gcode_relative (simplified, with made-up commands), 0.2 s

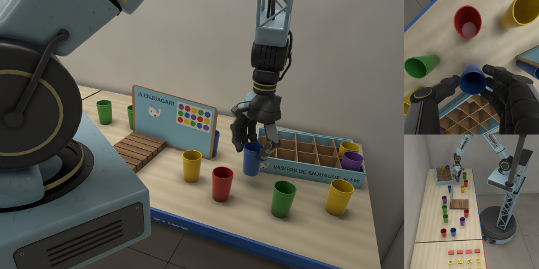R 629 129 126, 0 0 -100, 6 100 0, 52, tips 0 -36 175, 30 32 177, 0 39 178, -30 32 178. Base. Camera 47 -386 584, 53 70 -49, 82 -58 5

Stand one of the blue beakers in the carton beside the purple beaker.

G91 G1 X34.1 Y-23.2 Z16.8 A0.0 B0.0 C0.0 S36.7
M100 (thumb) 0.0 1.1 -0.2
M100 (index) 0.0 -1.0 -0.1
M100 (ring) 0.0 -1.0 0.2
